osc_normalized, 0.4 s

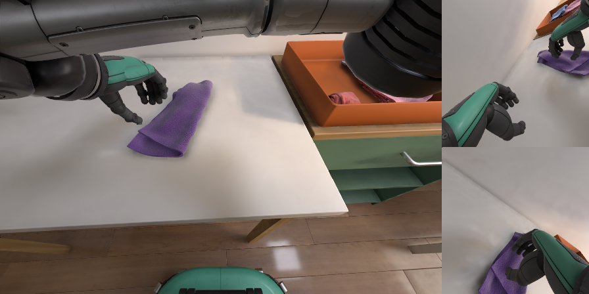R 500 161 874, 18 -3 -98, 97 -14 18, 36, tips 15 21 124, 21 72 125, 4 72 125, -13 73 121, -28 75 109. L 516 404 928, 12 -9 -99, -84 52 -15, 40, tips 15 -20 124, 21 -74 125, 4 -74 125, -13 -75 122, -28 -77 109. Base. Head 0 32. Camera 245 0 1087, 59 0 -80, 0 -100 0

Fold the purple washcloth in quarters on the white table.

[0.011, -0.028, 0.162, -0.001, 0.021, 0.256, 0.26, 0.000, 0.000, 0.000, 0.000, 0.000, 0.000, 0.000, 0.000, 0.000, 0.000, 0.000, 0.000, 0.000, 0.000, 0.000, 0.000, 0.000, 0.000, 0.000, 0.000, 0.000, 0.17, 0.000, 0.000, 0.000, 0.000, 0.000, 0.000, 0.000, 0.000, 0.000, 0.000, 0.000, 0.000, 0.000, 0.000, 0.000, 0.000, 0.000, 0.000, 0.000, 0.000]
